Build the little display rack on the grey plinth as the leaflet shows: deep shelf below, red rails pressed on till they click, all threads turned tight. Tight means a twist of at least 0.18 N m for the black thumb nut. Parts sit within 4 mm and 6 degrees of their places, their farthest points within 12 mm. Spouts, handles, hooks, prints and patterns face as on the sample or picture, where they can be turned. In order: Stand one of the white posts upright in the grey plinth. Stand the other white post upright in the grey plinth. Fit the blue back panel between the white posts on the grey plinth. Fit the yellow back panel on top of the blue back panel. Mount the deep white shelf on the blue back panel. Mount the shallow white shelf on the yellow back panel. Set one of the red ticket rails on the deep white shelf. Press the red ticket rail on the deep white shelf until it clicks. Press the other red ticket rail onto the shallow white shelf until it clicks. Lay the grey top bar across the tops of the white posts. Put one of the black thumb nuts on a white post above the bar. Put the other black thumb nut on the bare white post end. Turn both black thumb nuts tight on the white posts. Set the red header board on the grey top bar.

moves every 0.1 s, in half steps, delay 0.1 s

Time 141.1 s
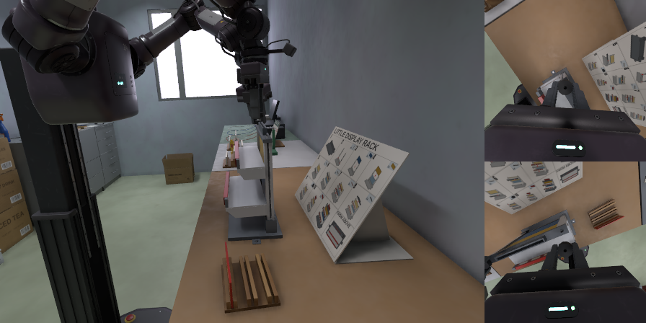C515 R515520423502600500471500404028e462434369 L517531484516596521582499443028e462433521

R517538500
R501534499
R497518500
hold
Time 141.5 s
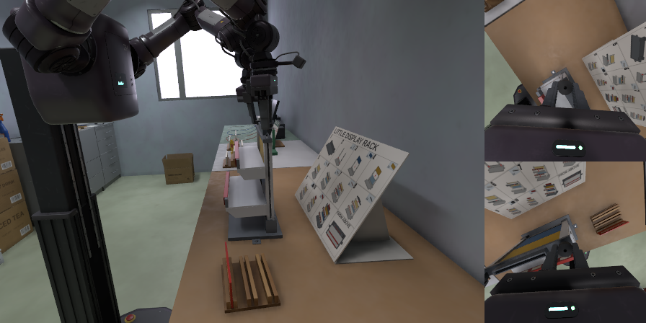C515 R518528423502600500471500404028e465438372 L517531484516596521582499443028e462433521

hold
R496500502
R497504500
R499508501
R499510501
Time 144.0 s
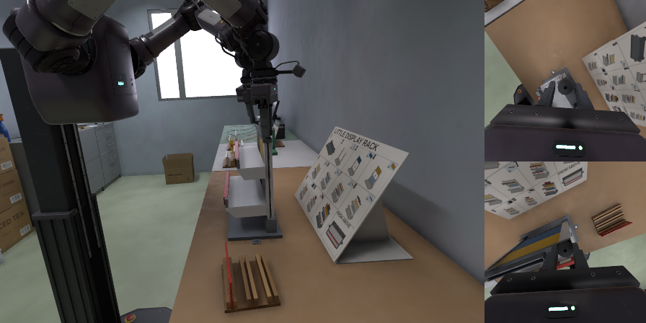C515 R518532424502600500471501404028e467441372 L517531484516596521582499443039e462433521

L499500501486500509500
L497500500481500515500
L496502502476500519500
L496500502476500516500
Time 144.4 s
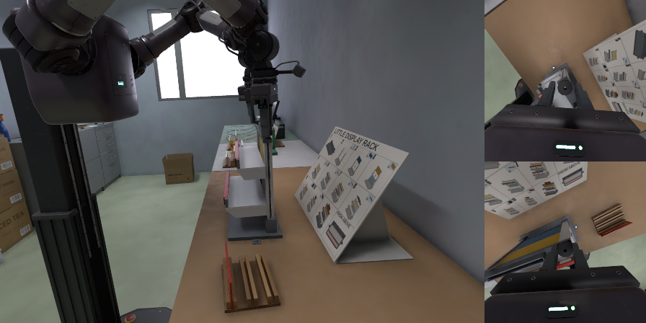C515 R518532424502600500471501404028e467441372 L517531484511598515583499444039e462435526

L497498500483500512500
L497498500492500506500
hold
hold
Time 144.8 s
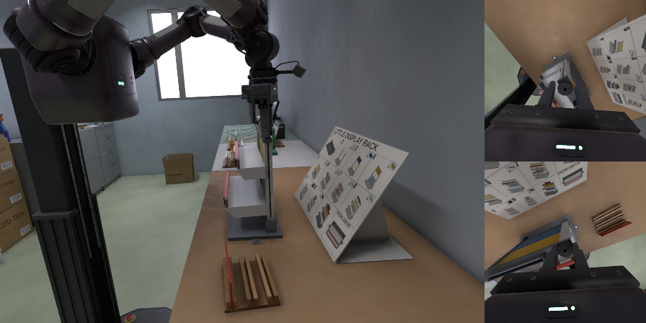C515 R518532424502600500471501404028e467440372 L517531484500600500582500443039e462437531

hold
hold
L496500499
hold
hold
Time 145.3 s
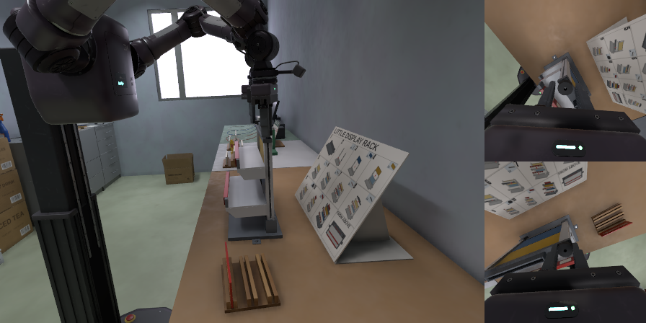C515 R518532424502600500471501404028e467440372 L517532484500600500583500444039e462437531

hold
R497498500500500500511
hold
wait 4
R497500500499480499500 L497500500500480500500
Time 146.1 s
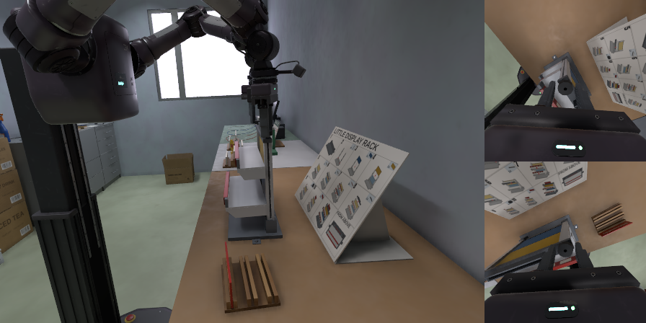C515 R518532424502600500471501404039e467440372 L517532484500600500583500444039e462437531

R497500500499448499500 L497500500500448500500
R497498500497426500500 L497498500500426500500
R497498500499418501500 L497498500500420500500e508516500
R497498500499438501500 L497500500500438500500
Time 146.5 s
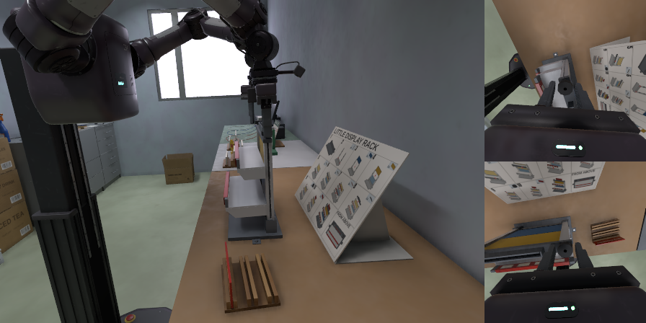C515 R519532424502600500505499400039e466439373 L517532484500600500597500475039e463440532

R497498500500472500500 L497498500500470500500
hold
hold
R497500500500500500461 L497500500500500500461
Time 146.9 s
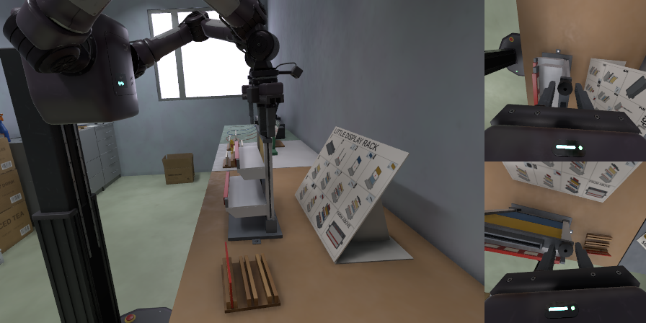C515 R518532424502600500533499406039e465437374 L517532484500600500600500503039e463441533

hold
hold
hold
hold
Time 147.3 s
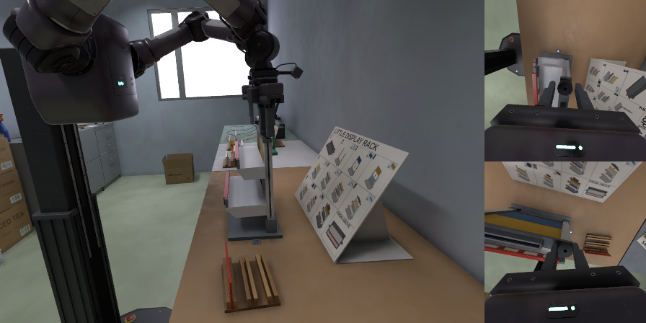C515 R519532424502600500533499406028e465437374 L517532484500600500600500503039e463441533

hold
hold
hold
R497498500500522500500 L497498500500524500500
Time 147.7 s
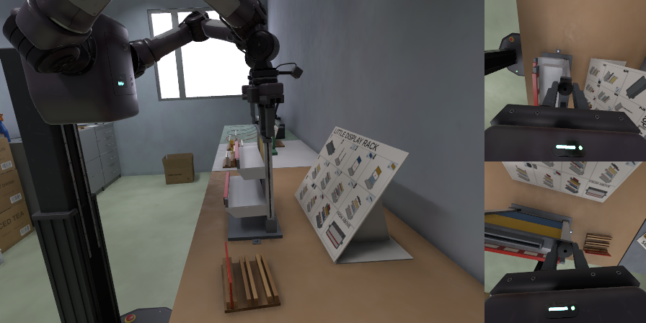C515 R519532424502600500533499406028e466437374 L517532484500600500600500503028e463441533

R497498500501560499500 L497498500500568500500
R496498499501586499500e508518497 L496498499500596500500
R497498500501592499500 L496498499500604500500e495476479
R497498500503594500500 L496498499500606500500e498488487
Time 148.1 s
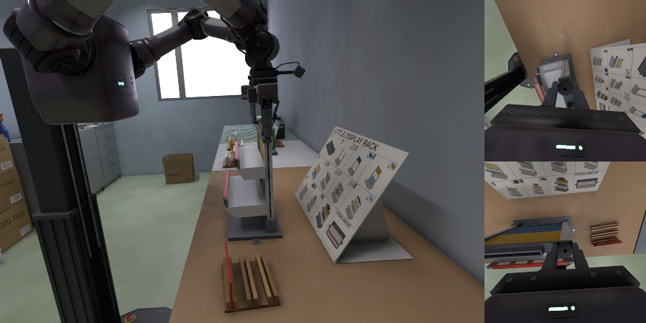C515 R519532424502600500494500400028e466439373 L517532484500600500592500461028e462439531

R497498500503594500500 L496498499499606501500
R497498500501594499500e507514501 L497498500499604501500e504504496
R497498500501594499500e503502506 L497498500499604501500e506508500
R497498500503594500500 L496498502499604501500e504506496
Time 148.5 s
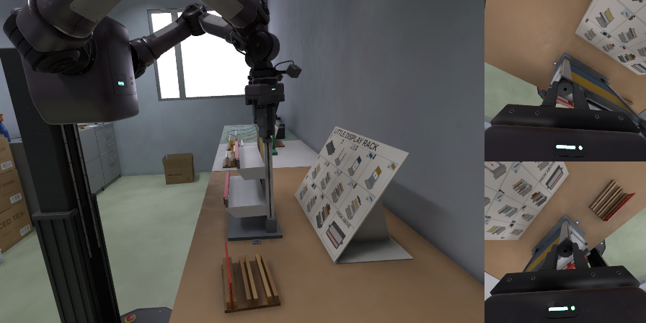C515 R519532424502600500430501429028e468443371 L517532484500600501535501406028e462437530

R497498500503594500500e502502507 L497498500499606501500e501502496
R497498500503594500500 L497498500499606501500e503500494
R497498500501594499500e503500506 L496498499497604500500e504504498
R497498500503594500500e503500506 L496498499497604500500e503504497
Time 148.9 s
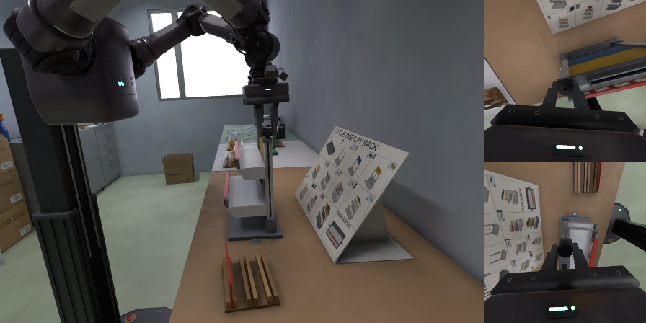C515 R518532424502600500400502493028e468443371 L517532484500600501456501410028e462436529

R497498500503594500500e503504506 L496498499499606501500e504506498
R497498500501594499500e503502506 L496498499499606501500e506508497
R497498500503594500500 L497498500497604503500e504504496
R497498500503594500500e503502506 L494498500497604503500e506506497
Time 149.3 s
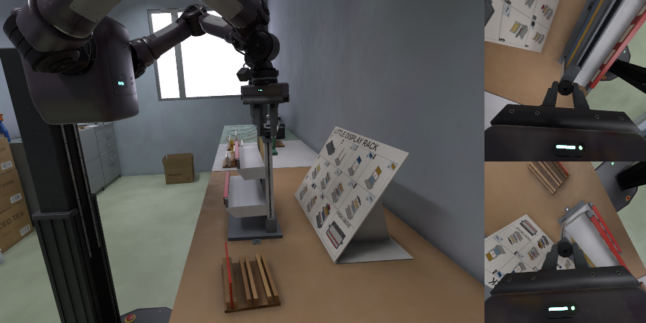C515 R518532424502600499421502561028e468443371 L517532484501600501405501470028e462437530

R497498500501594499500 L494498500500604503500
R496498502501594499500e506512500 L494498500500606503500
R497498500504594498500 L494498500500606503500
R497498500501572499500e504506504 L496498499500582503500
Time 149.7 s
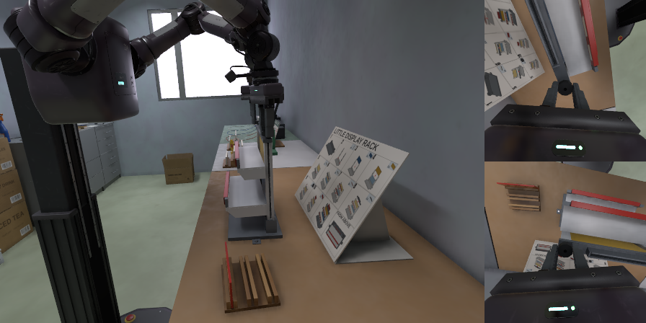C515 R518532424502600499481501598028e468444370 L517532484501600500412501548028e461434529

R499498501501534499500 L497498500500538503500
R499498501
hold
hold
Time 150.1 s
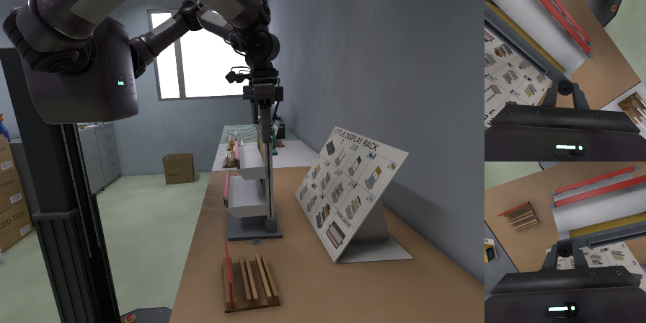C515 R518532424502600500514500599028e468445370 L517532483500600500436500577028e460432527

L496498502500500500500
R497498500
R496498499
hold
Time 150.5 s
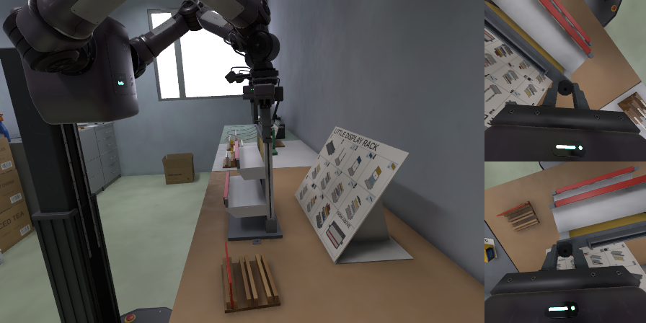C515 R518532424502600500514500599028e468445370 L517532484501600500436500577028e460432527

hold
R497498500500500500512 L496498502500500500511
hold
hold
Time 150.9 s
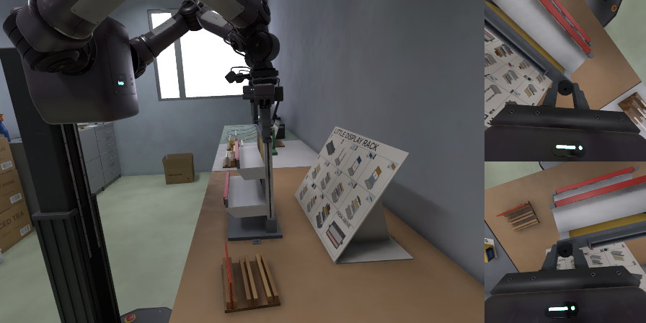C515 R518532424502600500514500599028e468445370 L517532484501600500436501577028e460432527

hold
L497498500
hold
R497500500500494500500 L497498500500492500500
R497500500499456499500 L497498500500454500500
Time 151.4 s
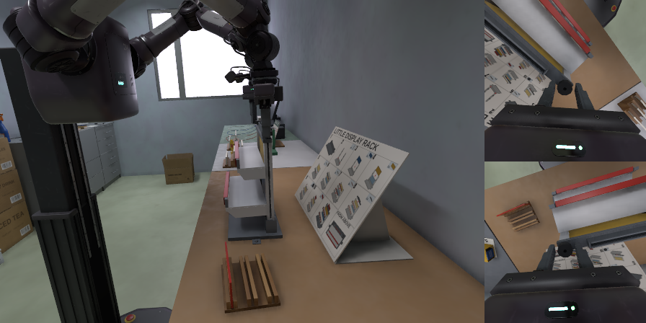C515 R518532424502600500514500599040e468445370 L517532484500600500436500577039e460432527

R497498500499416499500e496484513 L497500500500416500500
R497498500497398500500 L497500500500400500500
R497498500497396500500 L497498500500396500500
R496498502497396500500e495478517 L497498500500394500500
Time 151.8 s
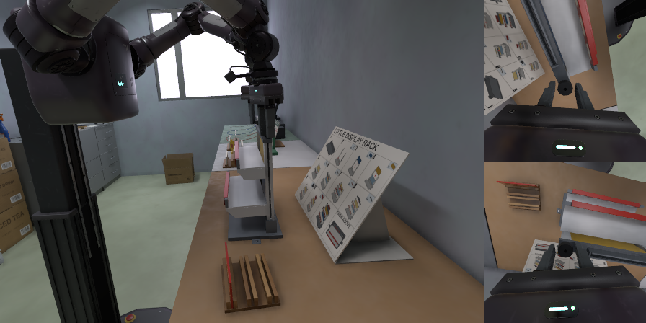C515 R518532423502600500461501592040e467442371 L517532484500600500405500533039e461436530

R497498500497394500500 L497500500500396500500
R497498500497394500500 L497500500500396500500
R497498500497396500500e502494510 L496500502500396500500
R497498500499396501500e504504504 L496498502500396500500e506508497
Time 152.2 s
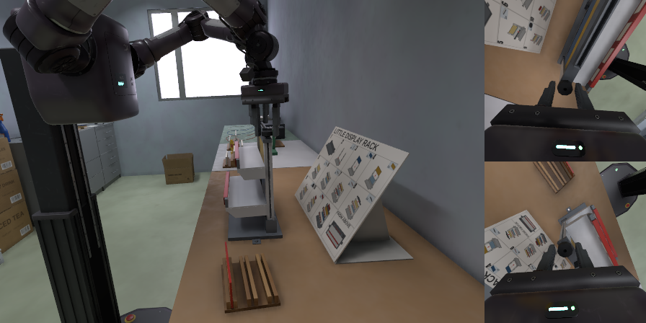C515 R518532424502600499410502545040e465437374 L517532484500600500407500463039e463442532

R497498500499396501500 L497498500500396500500e503502494
R497500497499396499500e503502506 L499498499500396500500e504502493
R497498500499396499500 L497498500500394500500e506504494
R496500499497396500500e506508506 L497498500501394499500e504502493
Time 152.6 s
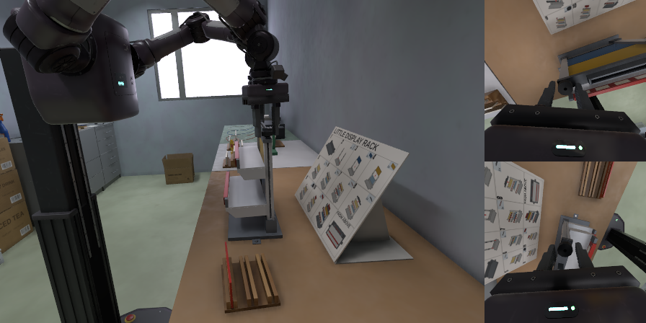C515 R518532424502600500410502457040e465436374 L517532484500600500471500404039e464443533

R497498500497394500500e506510503 L497500500501396499500e504504493
R497498500497394500500e506508503 L497500500500396500500e504502493
R499498499499396499500 L497498500500394500500e503502494
R497500500499396499500e503502506 L497498500500394500500e503502494
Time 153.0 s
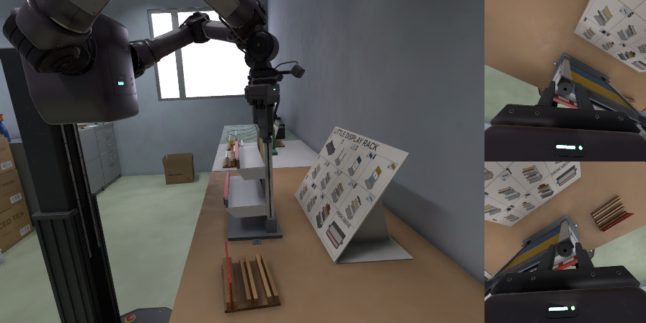C515 R518532424502600499469500405040e465437374 L517532484500600500550500413039e464443533

R497498500497396500500e506508506 L496498499500396500500e504504496
R497498500497396500500 L497498500500396500500e504502493
R497498500497394500500e504506504 L497500500500396500500e504504493
R497498500497394500500 L497498500500396500500e504502493
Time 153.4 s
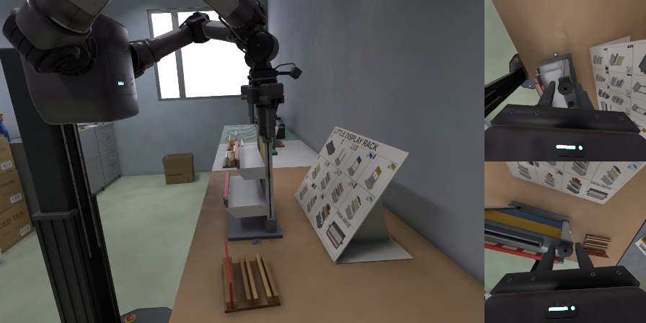C515 R518532424502600500547499412040e465436374 L517532484500600500597500476039e464443533

R496500499497396500500e504504504 L497498500500394500500e504504496
R497498500497396500500e504504504 L497498500500394500500e503502494
R496500499499396501500e504506504 L496500502500396500500e503504494
R497498500499394501500e504506504 L497500500500396500500e504502493
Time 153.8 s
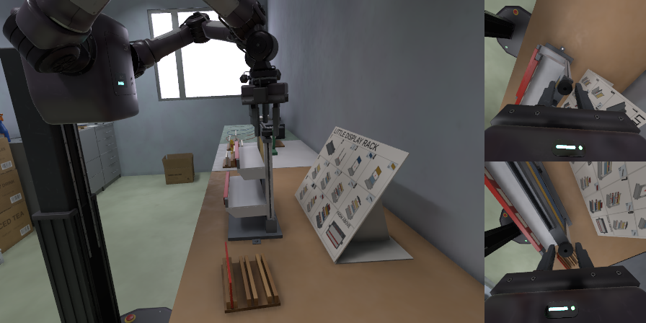C515 R518532424502600499596498473040e465436374 L517532484500600500584500554039e464443533

R499498499497394500500e503502506 L497498500500394500500e506504494
R499498499499396499500 L497498500500394500500e504502493
R497498500499404499500 L497500500500402500500
R496498502497440500500 L496498499500440500500
